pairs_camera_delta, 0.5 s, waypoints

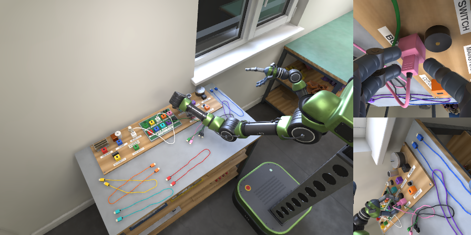R 496 -262 1411, -68 9 72, 64 54 54, 126, tips 0 -75 145, 12 74 146, -12 74 146. L 101 -31 1456, 45 57 69, -3 -76 64, 25, tips 0 22 146, 12 -21 147, -12 -20 147. Base. Camera 1995, -2 -61 -79

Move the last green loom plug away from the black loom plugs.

R: position x=+0 y=+0 z=+0 thumb thumb_x=+0 thumb_y=+0 thumb_z=+0 index index_x=+0 index_y=+0 index_z=+0 middle middle_x=+0 middle_y=-1 middle_z=+0 | L: position x=-10 y=-19 z=-24 rotation rx=+1.7 ry=-2.8 rz=+2.1 grip=-1 thumb thumb_x=+0 thumb_y=+0 thumb_z=+0 index index_x=+0 index_y=+0 index_z=+0 middle middle_x=+0 middle_y=-1 middle_z=+0 | base forward=+0 left=+0 turn_left=+0.0
